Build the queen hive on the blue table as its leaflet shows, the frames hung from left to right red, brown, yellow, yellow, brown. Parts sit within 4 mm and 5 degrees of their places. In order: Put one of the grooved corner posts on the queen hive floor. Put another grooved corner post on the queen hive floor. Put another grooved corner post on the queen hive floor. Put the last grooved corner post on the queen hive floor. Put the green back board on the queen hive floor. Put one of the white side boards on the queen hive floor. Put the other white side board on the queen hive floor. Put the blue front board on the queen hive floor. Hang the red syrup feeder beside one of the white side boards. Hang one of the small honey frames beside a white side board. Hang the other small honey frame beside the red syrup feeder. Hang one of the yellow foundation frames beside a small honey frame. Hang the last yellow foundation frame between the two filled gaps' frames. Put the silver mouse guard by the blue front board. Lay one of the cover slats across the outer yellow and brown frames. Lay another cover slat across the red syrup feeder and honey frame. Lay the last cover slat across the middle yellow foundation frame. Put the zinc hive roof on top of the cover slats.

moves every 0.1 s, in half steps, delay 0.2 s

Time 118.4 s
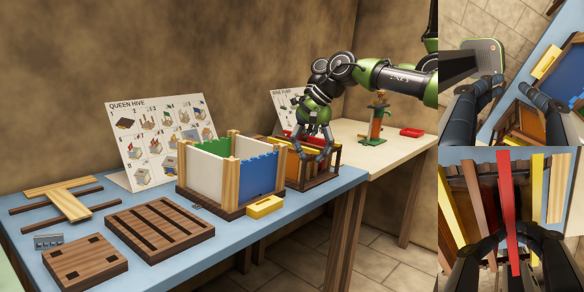C517 R586576546506600506573492568011t500486644i512514646m488514646e664515502 L566571461505600494407506537024t500521645i512480647m488480647e636515393

R502394500
R502400500
R502418500
R502438498
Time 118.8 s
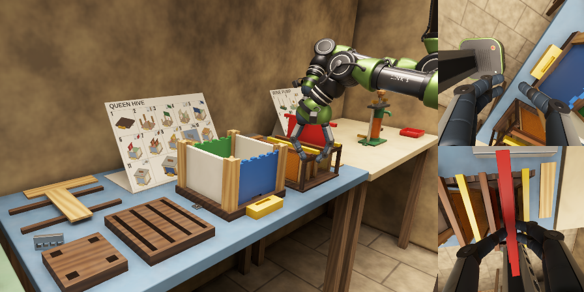C517 R586557546505600506573492568011t500486644i512514646m488514646e663515503 L566571461504600494407506537024t500521645i512480647m488480647e636515393

R502464498
R502482498
hold
hold
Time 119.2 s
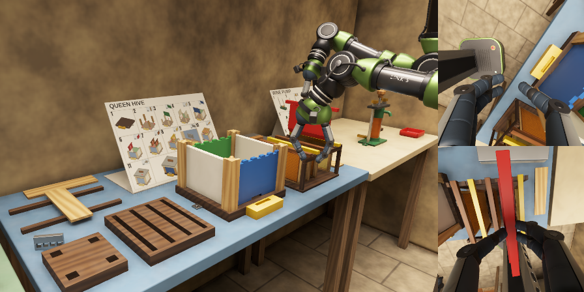C517 R586549546506600506573492568011t500486644i512514646m488514646e662515504 L566571461504600494407506537024t500521645i512480647m488480647e636515393

hold
R485492487
R464486473500498498500
R438478454
R417476440
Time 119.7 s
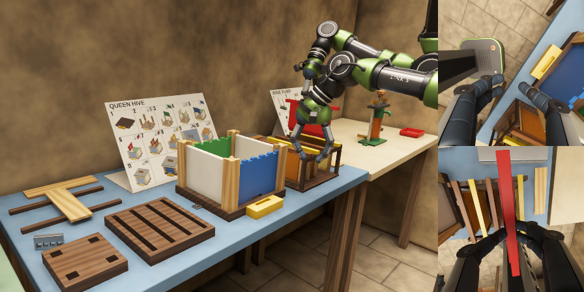C517 R585548545506600506573492568011t500486644i512514646m488514646e661515505 L566571461504600494407506537024t500521645i512480647m488480647e636515393

R404474429
R395474422498500500500
R395476418
R393478416498498500500
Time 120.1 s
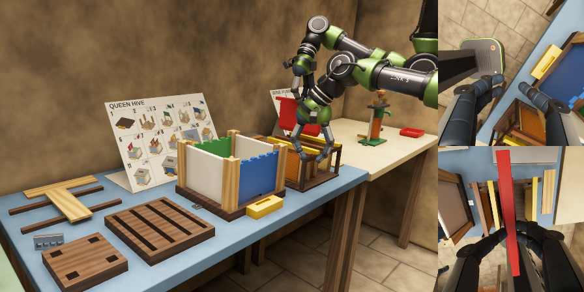C517 R571545535507600506572491568011t500486644i512514646m488514646e652516510 L566571461504600494407506537024t500521645i512480647m488480647e636515393

R396480414
R394480414
R396482414
R396484414
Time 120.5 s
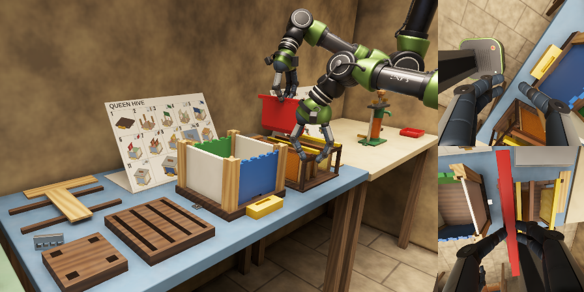C517 R553541522508600506572490569011t500486644i512514646m488514646e638514513 L566571461504600494407506537024t500521645i512480647m488480647e636515393

R396488412
R396492412500502502500
R398494412
R398498412
